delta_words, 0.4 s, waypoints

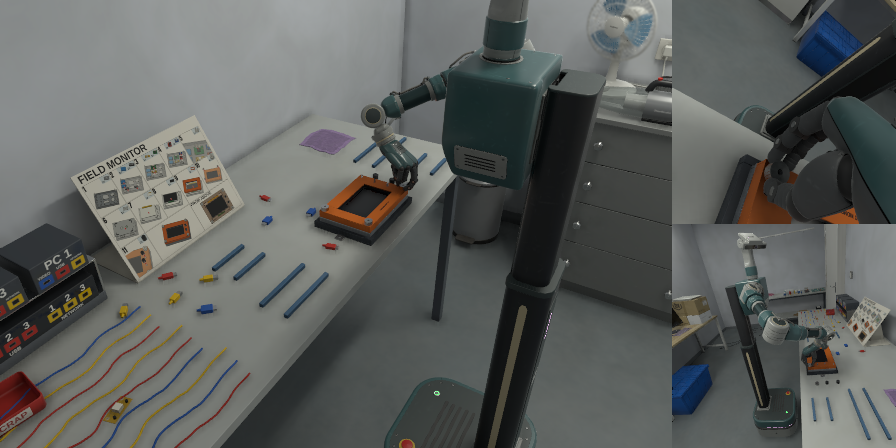R 185 845 1437, 0 100 0, 80 0 -61, 13, tips 16 33 124, 24 60 125, 6 62 126, -10 41 58, -21 40 52. Base. Camera 1715, -1 57 82, 100 2 0

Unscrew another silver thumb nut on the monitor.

R near 2 ccw 29 open 3t500498500i500502500m500501500r500500501l500499501 B500500500
